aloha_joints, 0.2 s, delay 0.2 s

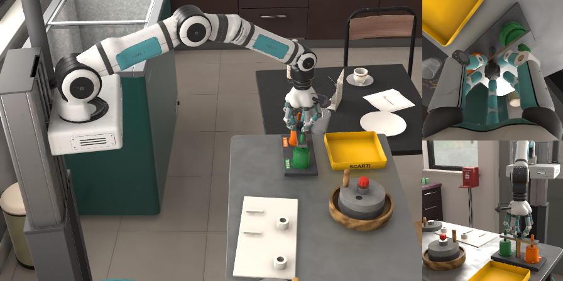R joints -13 68 54 0 58 -156, 754 155 140, 1 0 -100, -98 21 -1, 42, tips 0 -29 147, 28 -9 146, 17 24 147, -17 24 146, -28 -9 146. Torso joints 870. Base. Camera 282 -1619 1340, 8 82 -57, 99 -12 -4
[-0.219, 1.186, 0.939, -0.003, 1.006, -2.714, 0.27, 0.000, -0.029, 0.147, 0.028, -0.009, 0.146, 0.017, 0.024, 0.147, -0.017, 0.024, 0.146, -0.028, -0.009, 0.146, 0.870, 0.000, 0.000, 0.000]

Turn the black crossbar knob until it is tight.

[-0.220, 1.186, 0.941, -0.004, 1.006, -2.681, 0.20, 0.000, -0.022, 0.147, 0.023, -0.008, 0.146, 0.013, 0.018, 0.147, -0.015, 0.021, 0.146, -0.022, -0.008, 0.146, 0.870, 0.000, 0.000, 0.000]
